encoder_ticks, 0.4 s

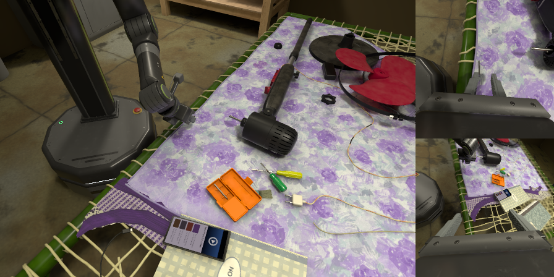R joints 49 0 51 54 -97 67, 614 3 288, -17 73 -66, 79 50 35, 110. L joints -2 12 85 -15 -106 -51, 289 413 52, -39 43 -81, 73 68 0, 29. Torso joints 577. Camera 890 365 624, -65 12 -75, 21 98 -2
2604,2053,2630,2663,946,2807,110,2020,2189,3012,1882,847,1472,29,577

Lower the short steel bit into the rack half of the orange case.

2604,2053,2630,2663,946,2807,110,2011,2200,3010,1922,825,1541,29,577
